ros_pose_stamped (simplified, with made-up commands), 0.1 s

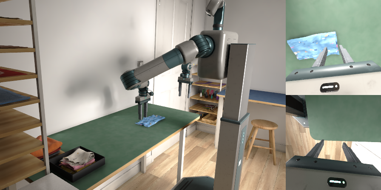R 396 -283 929, 0 1 -100, 100 -9 0, 80. L 482 207 842, 0 -1 -100, -1 100 -1, 52. Base. Camera -464 1469 1396, 58 -78 -24, -80 -61 2
right_pose: {position: {x: 0.3961, y: -0.2832, z: 0.9293}, orientation: {x: -0.740, y: -0.673, z: -0.003, w: 0.001}}
right_gripper: {position: 0.0801}
left_pose: {position: {x: 0.4825, y: 0.2069, z: 0.8419}, orientation: {x: 0.005, y: -1.000, z: 0.005, w: 0.000}}
left_gripper: {position: 0.0520}
base: {forward: 0.0000, left: 0.0000, turn_left: 0.000}

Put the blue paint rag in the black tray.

right_pose: {position: {x: 0.3961, y: -0.2833, z: 0.9292}, orientation: {x: -0.740, y: -0.673, z: -0.003, w: 0.001}}
left_pose: {position: {x: 0.4808, y: 0.2085, z: 0.8341}, orientation: {x: 0.005, y: -1.000, z: 0.005, w: 0.000}}
left_gripper: {position: 0.0490}
base: {forward: 0.0000, left: -0.0001, turn_left: 0.000}
